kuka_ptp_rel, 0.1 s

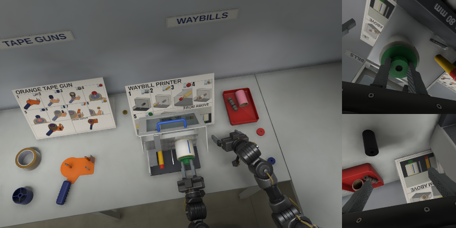R joints 13 7 -4 106 -12 -73 30, 614 -259 118, 71 0 -71, 13 98 13, 110. L joints 16 2 -68 81 51 -9 34, 563 -36 115, 97 -25 1, 24 90 -35, 32. Torso joints 875. Camera 300 134 1293, 40 -16 -90, -40 -92 -2

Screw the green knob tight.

R: PTP_REL {A1 0.00, A2 -0.02, A3 0.04, A4 0.05, A5 -0.04, A6 -0.04, A7 -0.01}
L: PTP_REL {A1 1.87, A2 0.59, A3 -3.43, A4 -0.41, A5 2.49, A6 -1.82, A7 -11.08}
L: GRIP(0.5)
